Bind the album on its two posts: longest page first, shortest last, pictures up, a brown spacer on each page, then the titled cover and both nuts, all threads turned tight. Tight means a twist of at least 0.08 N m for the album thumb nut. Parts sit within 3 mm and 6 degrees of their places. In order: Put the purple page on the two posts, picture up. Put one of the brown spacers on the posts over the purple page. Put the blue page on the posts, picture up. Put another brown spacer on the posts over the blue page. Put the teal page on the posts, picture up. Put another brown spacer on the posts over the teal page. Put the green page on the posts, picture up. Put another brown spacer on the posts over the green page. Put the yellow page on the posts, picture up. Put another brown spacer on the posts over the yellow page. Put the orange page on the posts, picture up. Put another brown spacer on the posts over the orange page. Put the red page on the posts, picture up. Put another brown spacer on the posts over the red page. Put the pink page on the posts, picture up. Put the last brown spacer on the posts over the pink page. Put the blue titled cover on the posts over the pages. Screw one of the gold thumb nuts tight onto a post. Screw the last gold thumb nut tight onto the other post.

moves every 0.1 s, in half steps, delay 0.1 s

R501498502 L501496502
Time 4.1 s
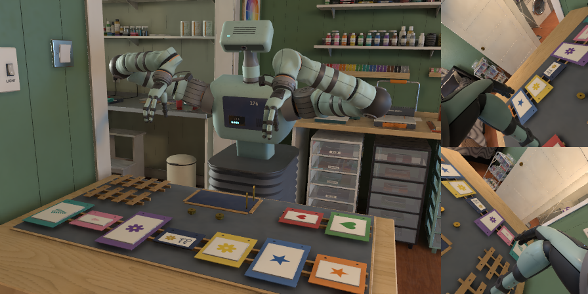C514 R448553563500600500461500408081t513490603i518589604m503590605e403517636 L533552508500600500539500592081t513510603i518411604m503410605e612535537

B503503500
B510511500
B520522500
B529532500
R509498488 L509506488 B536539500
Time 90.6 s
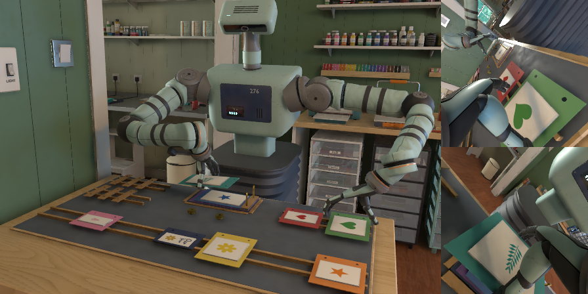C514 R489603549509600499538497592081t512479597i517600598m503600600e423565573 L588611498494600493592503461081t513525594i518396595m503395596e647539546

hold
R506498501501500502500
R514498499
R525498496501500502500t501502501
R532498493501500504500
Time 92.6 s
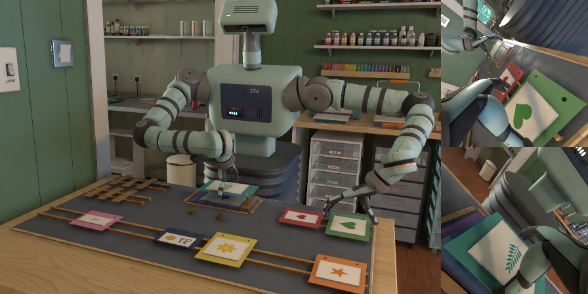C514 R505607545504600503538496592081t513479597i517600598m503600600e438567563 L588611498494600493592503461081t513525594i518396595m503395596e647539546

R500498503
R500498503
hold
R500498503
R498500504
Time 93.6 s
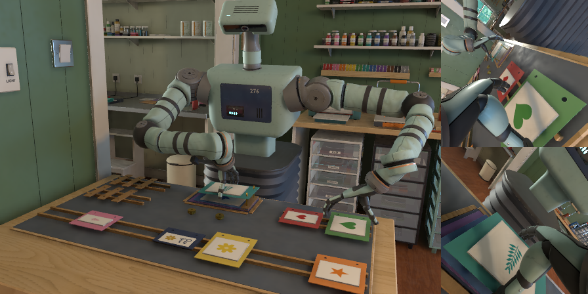C514 R505608545504600503538496592081t513479597i517600598m503600600e439567563 L588611498494600493592503461081t513525594i518396595m503395596e647539546

R500504503
R500510503500500503500
R498516501
R498520501500500503500
R500516503
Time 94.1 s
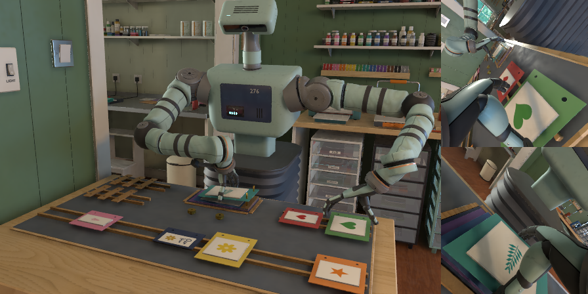C514 R505612545502600503538496592081t513479597i517600598m503600600e440568563 L588611498494600493592503461081t513525594i518396595m503395596e647539546

R500510503501500502500
hold
R498500501
hold
hold
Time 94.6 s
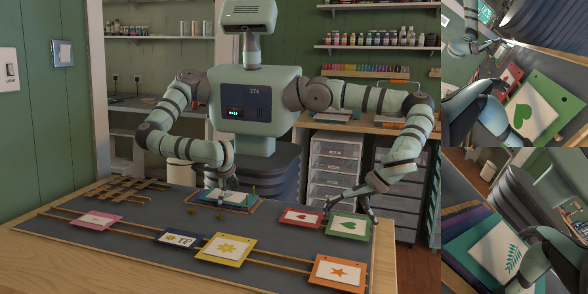C514 R505614545501600504538496592081t513479597i517600598m503600600e440569563 L588611498494600493592503461081t513525594i518396595m503395596e647539546

Ri500498501
Rt500501500i500499500m500499500
Rt500499500i500501500m500501500
Rt499498499i500501499m500502499
Rt499497498i500502498m500502498
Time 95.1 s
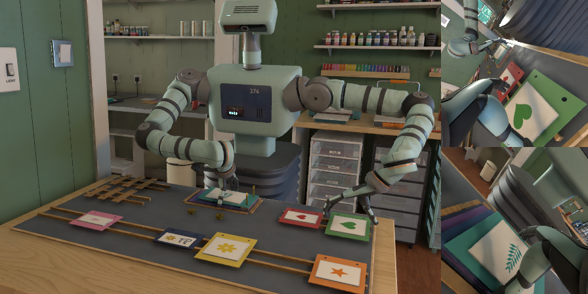C514 R505614545501600504538496592081t513478597i517601597m503601599e440569563 L588611498494600493592503461081t513525594i518396595m503395596e647539546

Rt499497498i500502498m500503498
Rt501497498i500503498m500504497
Rm500502498
hold
R500496503
hold
R500488503e503502500
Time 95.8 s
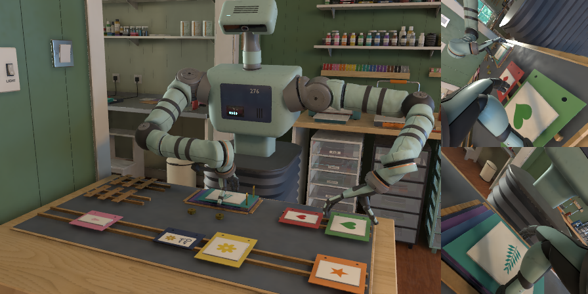C514 R505614545501600504538496592081t513474594i517604595m503605596e440569563 L588611498494600493592503461081t513525594i518396595m503395596e647539546

R500478503
R500462503
R500450503
R500444503
R498446501
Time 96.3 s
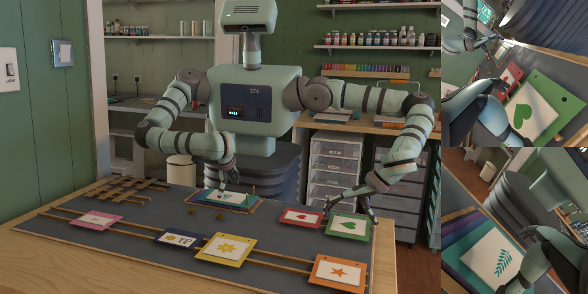C514 R505605545501600503538496592081t513474594i517604595m503605596e439565562 L588611498494600493592503461081t513525594i518396595m503395596e647539546

R500458503
R500472503
R500486503
hold
hold
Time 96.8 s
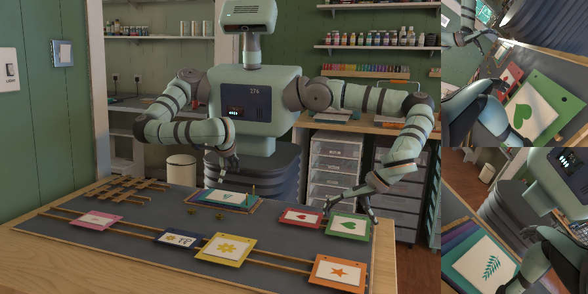C514 R505598545501600504538496592081t513474594i517604595m503605596e439562560 L588611498494600493592503461081t513525594i518396595m503395596e647539546

hold
Rt500502501i500498501m500494502
Rt501506504i498493505m500468502
Rt500511507i496488507m501442487
Rt499513507i496487507m502444470
Rt501510505m502465466
hold
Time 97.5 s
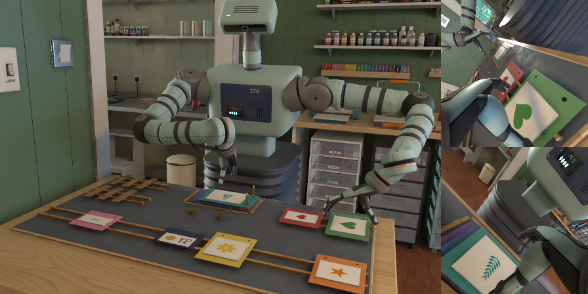C514 R505598545501600504538496592070t513486601i514592602m504544578e439562560 L588611498494600493592503461081t513525594i518396595m503395596e647539546

Rt501502501
Rt499501500m500499496
Rt499500500
R497494502
R497482502
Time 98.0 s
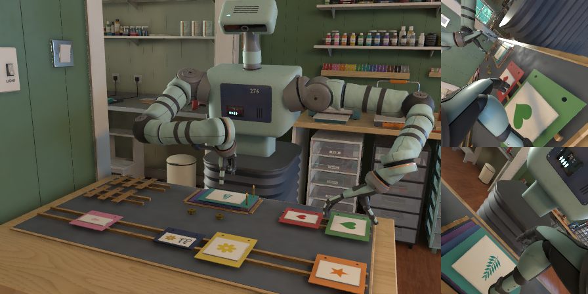C514 R505597545501600504538496592061t513489603i513589603m505537562e439562560 L588611498494600493592503461081t513525594i518396595m503395596e647539546

R500468503
R500452503
R500442503
R500450503e503482490
R498464501
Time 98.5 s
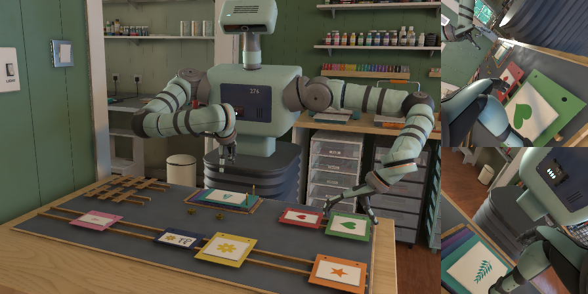C514 R505586545501600503538496592061t513489603i513589603m505537562e438557558 L588611498494600493592503461081t513525594i518396595m503395596e647539546

R498480501
hold
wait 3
R500498503499500498500
R498498501498498491500
R499498498497498482500
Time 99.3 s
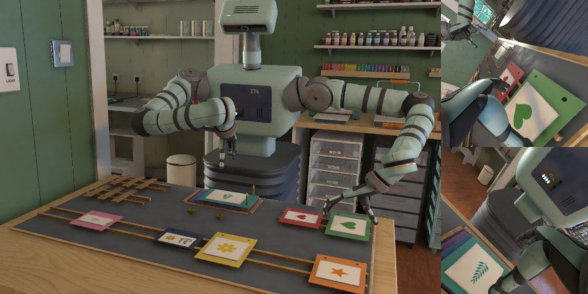C514 R505584545504600503538496593061t513489603i513589603m505537562e438557558 L588611498494600493592503461081t513525594i518396595m503395596e647539546

R498498497492498473500
R496498495490498464500e481538527
R493496490488500459500
R487494487482502453500
R479494483476504448500e470556556
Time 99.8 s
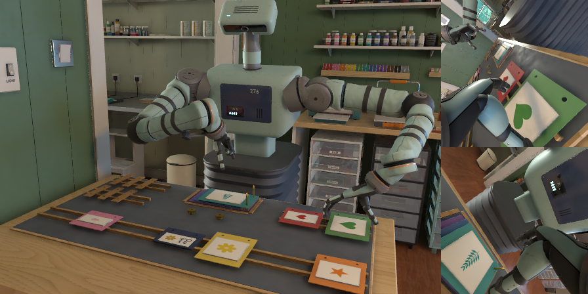C514 R505583541538592493535493593061t513489603i513589603m505537562e431566567 L588611498494600493592503461081t513525594i518396595m503395596e647539546

R470492480467508444500e469562569
R456490478460512445500e468560580
R440490478453518448500e468558593
R420492478445524454500e470556606
R399492484439530463500e473550619
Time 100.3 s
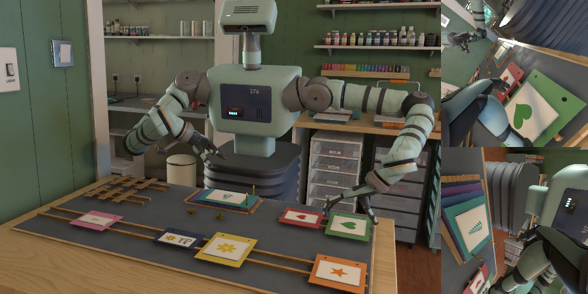C514 R491580533572553454548511587061t513489603i513589603m505537562e422583591 L588611498494600493592503461081t513525594i518396595m503395596e647539546

R381492493433536475500
R365490508427542487500
R351488526425544504500
R344484546426544522500
R345474563429544539500e499482660
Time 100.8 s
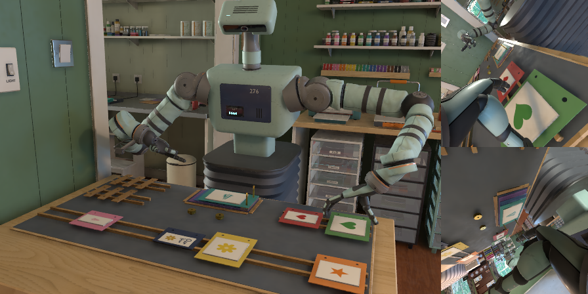C514 R453575536548501412573555541061t513489603i513589603m505537562e418589631 L588611498494600493592503461081t513525594i518396595m503395596e647539546

R354462582433542557500e503458662 L501498502
R369450595442534572500e508438655
R390438607458522580500e508414642
R423426610478506580500e502388624
R460418599494492578500e497364605
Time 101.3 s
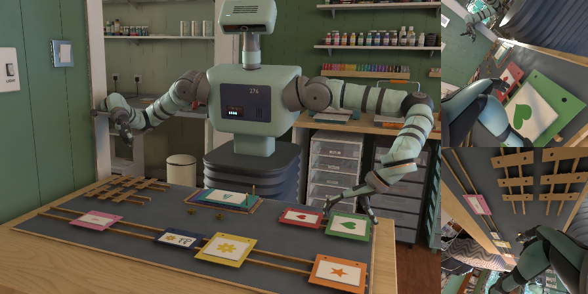C514 R419561562534484407523597492061t513489603i513589603m505537562e419569671 L588611498494600493592503461081t513525594i518396595m503395596e647539546

R497418578506478574500e494352578
R531424554514464565500e488346544 Le500502500
R564440537533458540500e478344507
R590462535565464506500e462348461
R600482539592478482500e452366421
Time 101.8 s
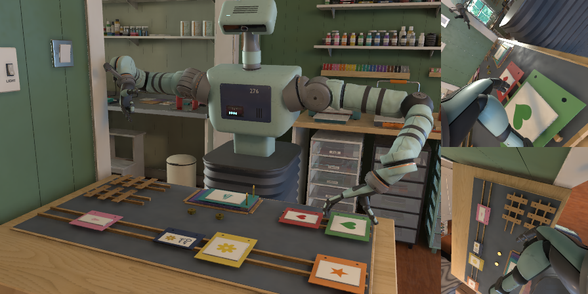C514 R431545578560528425477596517061t513489603i513589603m505537562e414527679 L588611498494600493592503461081t513525594i518396595m503395596e647539545

R588506533599488487500e447396392
R559540515583488510500
R526574498561480531500
R506590491542474546500
R494586492530470553500
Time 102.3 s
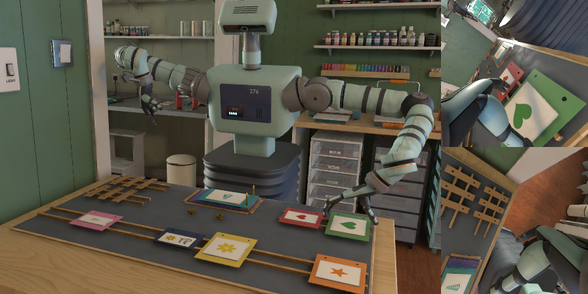C514 R444558582560572466463563568061t513489603i513589603m505537562e403509653 L588611498494600493592503461081t513525594i518396595m503395596e647539545

R488574494522468551500e498468383
R485562494516470548500e511470389
R484550495512472546500e516474399
R500498503500500500500
hold
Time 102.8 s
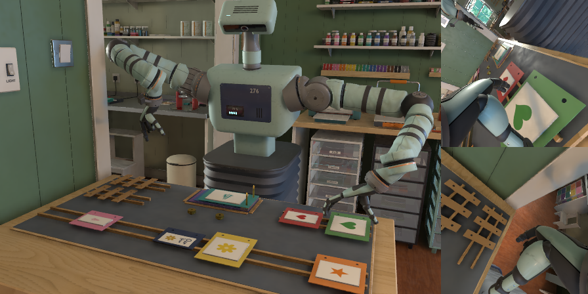C514 R442573581538592488433536565061t513489603i513589603m505537562e402502628 L588611499494600493592503461081t513525594i518396595m503395596e647539546

hold
hold
hold
hold
R498498501
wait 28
L494488502
L486480501
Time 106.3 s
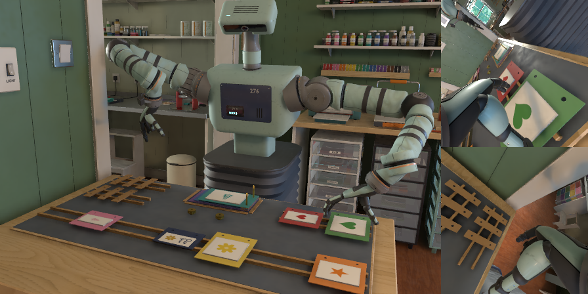C514 R441573581538592488433536565061t513489603i513589603m505537562e402502628 L588611498494600493592503461081t513525594i518396595m503395596e647539545

L468472497
L448464492
L430460491
L416458489
L412458487
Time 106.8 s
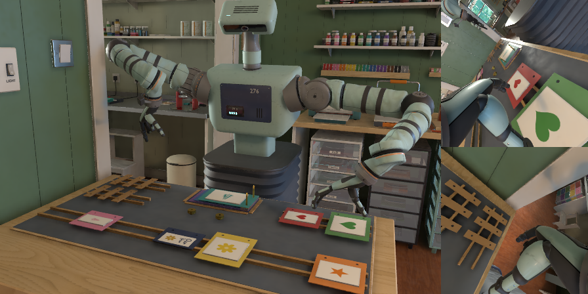C514 R441573581537592488433536565061t513489603i513589603m505537562e402502628 L577604497494600493592503461081t513525594i518396595m503395596e645539541

L415462487
L430474491
L447484493
L468494497
L483502501
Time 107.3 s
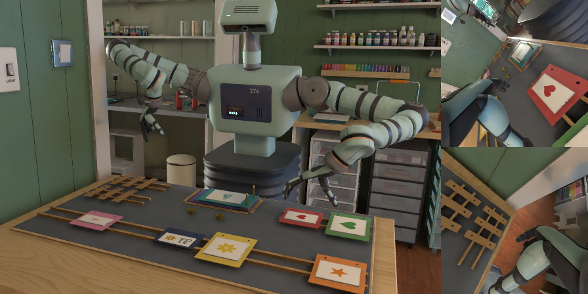C514 R441573581537592488433536565061t513489603i513589603m505537562e402502628 L556596493494600493592503461081t513525594i518396595m503395596e635546529

hold
hold
hold
B500501500
B495507499
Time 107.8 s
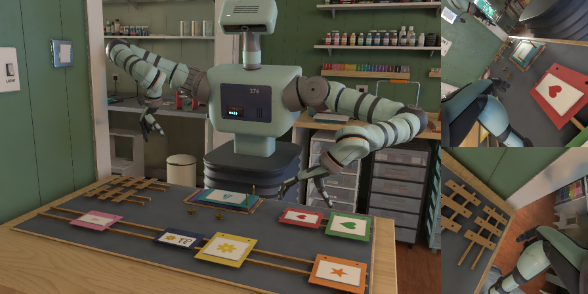C514 R442573581537592488433536565061t513489603i513589603m505537562e402502628 L555597493494600493592503461081t513525594i518396595m503395596e635547529

B487519499
L505498504500500500500 B480532500
B475541500
B472545500
L506498501 B473543500
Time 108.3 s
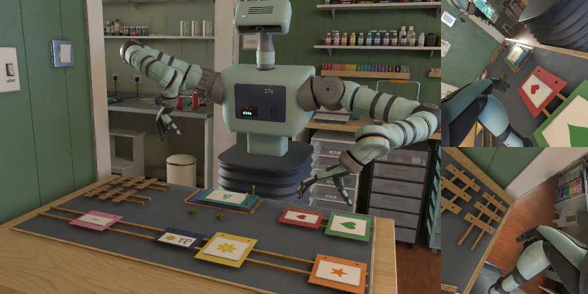C514 R459573584538592488433536565061t513489603i513589603m505537562e417502631 L572597496494600493592502461081t513525594i518396595m503395596e650546531

B477535500
L490496500 B485524500
B493511500
hold
hold
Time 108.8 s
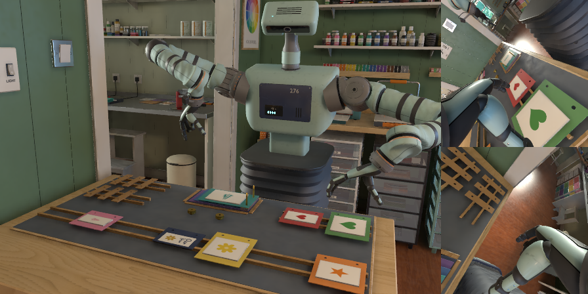C514 R475573587537592488433535565061t513489603i513589603m505537562e436502634 L589597498494600493592503461081t513525594i518396595m503395596e668547533

hold
hold
hold
hold
hold
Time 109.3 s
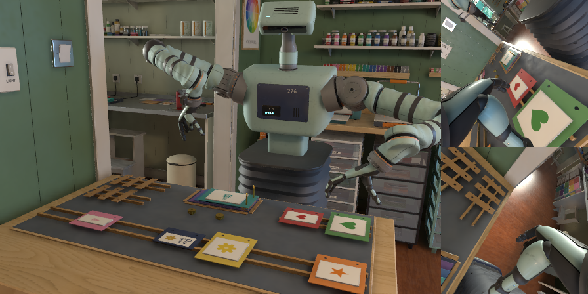C514 R475573587537592488433536565061t513489603i513589603m505537562e436502634 L589597498494600493592503461081t513525594i518396595m503395596e668547534

hold
hold
hold
R498496504
R492496503500502503500
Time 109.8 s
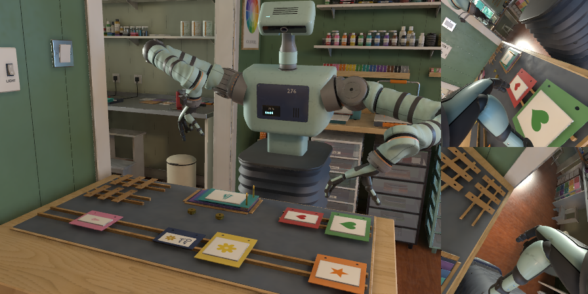C514 R474573587538592488433536565061t513489603i513589603m505537562e435502634 L588597498494600493592503461081t513525594i518396595m503395596e668547534

R485498504499502506500
R480498503498502507500e503492508
R474498505498504507500e506488511
R468498507499504508500e504492515
R463498508497504510500e503494518
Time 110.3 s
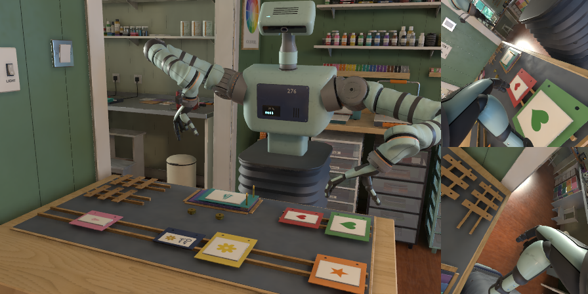C514 R469574587532594486433533567061t513489603i513589603m505537562e436501637 L588597498494600493592503461081t513525594i518396595m503395596e668547534

R460498508497506510500e503496518
R458498507497508510500e501496522
R454500510497508510500e501502522
R454502510496506511500e499504526
R456504511496506508500e500508523
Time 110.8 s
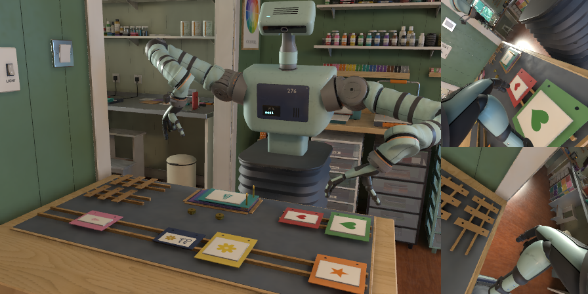C514 R455574589523596481435529570061t513489603i513589603m505537562e436502645 L588597498494600493592503461081t513525594i518396595m503395596e668547534

R459506512498506507500e499510521
R462510509498504507500e496514518
R466514508496504505500e497520515
R469516506497502502500
R476518501498498501500e490524507
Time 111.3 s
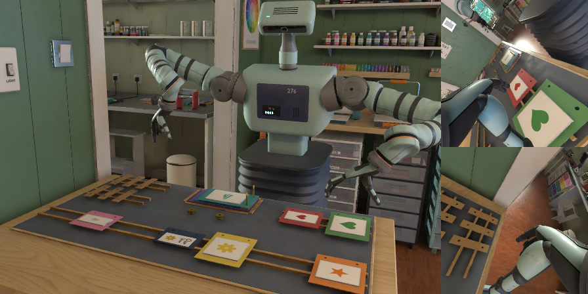C514 R445578590518596478436529571061t513489603i513589603m505537562e434508650 L588597498494600493592503461081t513525594i518396595m503395596e668547534

R482522499500496500500e489520499
R488522494500494500500e488524491
R493522488501490502500e485526484
R496522485503488500500e485528477
R499520483504486502500e485524471
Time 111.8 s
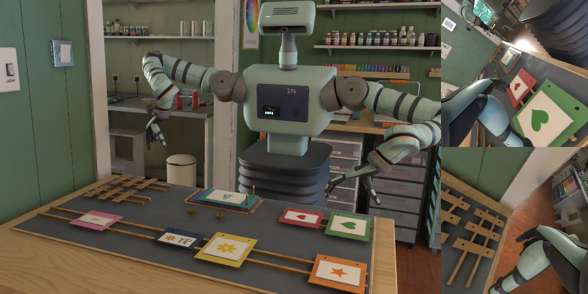C514 R442585587520596480431528567061t513489603i513589603m505537562e431514648 L588597498494600493592503461081t513525594i518396595m503395596e668547534

R499518483504484505500e489514466
R501514482505482506500e490510464
R501508482506482508500e492504460
R499506483506482508500e493498465
R496500485507482510500e496488465
